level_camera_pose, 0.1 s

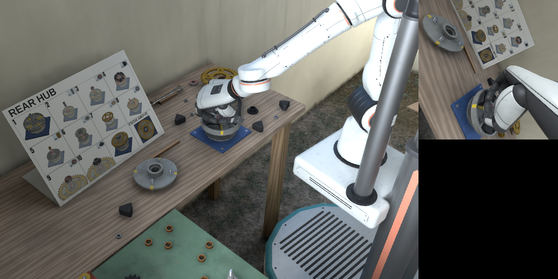R 10 877 1150, 10 93 36, -94 -3 34, 0, tips 23 47 154, 28 66 151, 9 64 88, -15 61 79, -31 59 72. Base. Camera 957, -1 64 77, 100 1 0
R502719537510593536406497534000t500500500i500500500m500500500r500500500l500500500 B500500500

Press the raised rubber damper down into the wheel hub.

R502719538510593536406497535000t504519494i501494499r501500500l499500500
